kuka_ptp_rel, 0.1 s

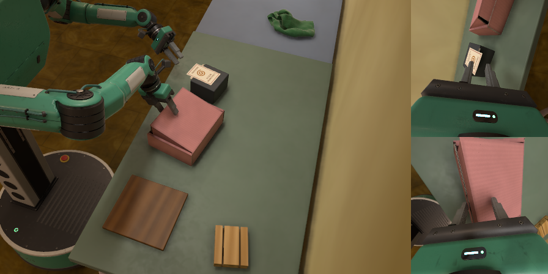R joints 92 -7 -114 90 -113 64 27, 525 182 102, 37 11 -92, 92 -18 35, 56. L joints -31 37 28 117 90 -42 55, 464 447 105, 82 -43 -38, -45 -6 -89, 28. Torso joints 697. Base. Camera 886 -640 1113, -15 59 -79, 95 31 4

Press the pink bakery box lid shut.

R: PTP_REL {A1 -0.56, A2 0.26, A3 0.39, A4 -0.54, A5 1.48, A6 -0.32, A7 -1.30}
R: GRIP(60.3)
L: PTP_REL {A1 -0.61, A2 0.58, A3 0.47, A4 -0.27, A5 0.95, A6 -0.11, A7 -2.78}
